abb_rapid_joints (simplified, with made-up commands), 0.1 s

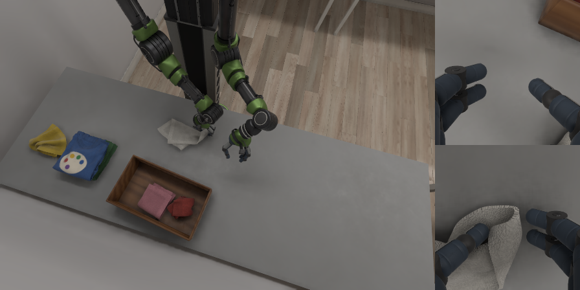R joints -65 24 43 -13 -98 -22, 284 172 806, 0 11 -99, 3 99 11, 37, tips 0 -27 146, 12 26 146, -12 26 147. L joints 42 -9 107 50 -100 58, 427 366 967, 42 0 -91, 17 -98 7, 42, tips 0 30 146, 12 -29 146, -12 -29 147. Torso joints 793. Base. Camera 698 362 1835, -33 -9 -94, -29 96 1
T_ROB_R: MoveAbsJ [-65.1,23.6,42.9,-12.9,-97.9,-21.7], v10, fine, tool0;
T_ROB_R: g_MoveTo 36.6;
T_ROB_R: Set_thumb [0.0,-27.4,145.6];
T_ROB_R: Set_index [11.5,26.3,146.4];
T_ROB_R: Set_middle [-11.5,26.3,146.7];
T_ROB_L: MoveAbsJ [41.6,-9.3,106.7,50.3,-100.2,57.8], v10, fine, tool0;
T_ROB_L: g_MoveTo 41.6;
T_ROB_L: Set_thumb [0.0,30.1,145.7];
T_ROB_L: Set_index [11.5,-28.6,146.5];
T_ROB_L: Set_middle [-11.5,-28.6,146.8];
Set_torso [793.2];
Set_base [0.0,0.0,0.0];

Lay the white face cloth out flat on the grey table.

T_ROB_R: MoveAbsJ [-65.2,24.2,42.1,-12.8,-97.7,-21.5], v40, fine, tool0;
T_ROB_R: g_MoveTo 36.4;
T_ROB_R: Set_thumb [0.0,-27.2,145.6];
T_ROB_R: Set_index [11.5,26.5,146.5];
T_ROB_R: Set_middle [-11.5,26.6,146.5];
T_ROB_L: g_MoveTo 42.1;
T_ROB_L: Set_thumb [0.0,30.3,145.7];
T_ROB_L: Set_index [11.5,-28.9,147.1];
T_ROB_L: Set_middle [-11.5,-29.2,147.1];
Set_base [0.0,0.1,0.0];
